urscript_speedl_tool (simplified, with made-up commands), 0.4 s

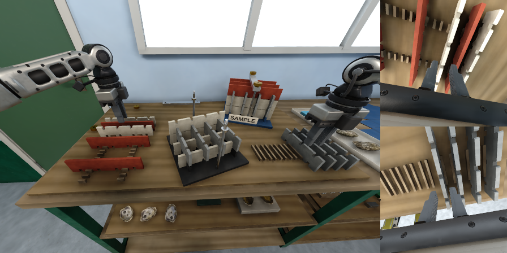R 392 271 299, -1 100 0, 100 1 5, 24. L -262 256 420, 3 100 0, -10 0 100, 24. Base. Head 10 36. Camera 1212, 0 58 81, 100 0 0

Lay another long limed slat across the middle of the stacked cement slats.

right: speedl(in_tool([0.000, 0.000, 0.000, 0.00, 0.00, 0.00]), a=5)
right: rq_move(198)
left: speedl(in_tool([0.017, 0.005, 0.121, 0.00, 0.06, 0.11]), a=5)
left: rq_move(200)
set_base([0.000, 0.000, 0.000])
set_head([0.00, 0.00])
